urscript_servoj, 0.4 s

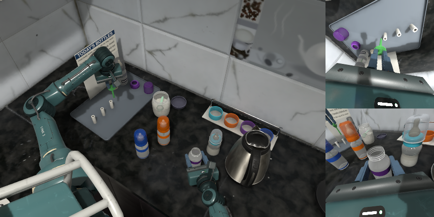R joints 76 7 -100 79 134 -2 125, 501 217 69, 25 93 -26, 97 -26 0, 54. L joints 92 97 -76 88 75 -101 71, 321 656 166, 4 25 -97, -99 12 -1, 13. Torso joints 355. Base. Camera 167 -205 998, 27 58 -77, 89 -45 -2
servoj([1.3291, 0.1298, -1.7521, 1.3707, 2.3303, -0.0279, 2.1774]) # right
rq_move(131) # right
servoj([1.6142, 1.6934, -1.3307, 1.5394, 1.3071, -1.7662, 1.2322]) # left
rq_move(225) # left
set_torso([0.355])
set_base([0.000, 0.000, 0.0000])

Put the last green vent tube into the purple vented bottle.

rq_move(149) # right
servoj([1.6255, 1.5036, -1.2567, 1.5525, 1.3337, -1.7978, 1.0267]) # left
rq_move(233) # left
set_base([0.000, 0.000, -0.0001])
